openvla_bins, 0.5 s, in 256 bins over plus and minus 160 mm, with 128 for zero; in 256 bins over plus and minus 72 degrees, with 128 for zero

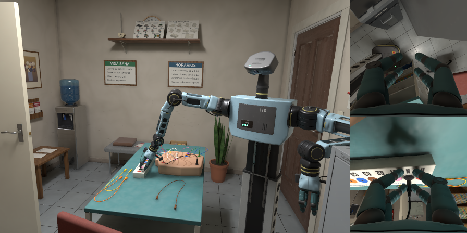R -213 338 1527, -47 85 25, -20 18 -96, 16, tips 19 -17 132, 19 15 132, -19 12 131, -19 -10 131. L 504 343 846, 6 99 13, -62 14 -77, 24, tips 19 20 131, 19 -20 131, -19 -20 131, -19 20 131. Base. Camera 693, 2 -98 -19

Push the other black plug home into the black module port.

128 130 128 128 128 128 52 124 127 126 128 133 125 128 128 128 128 128 128 128 128 128 128 128 128 54 128 128 128 128 128 128 128 128 128 128 128 128 128 128 128
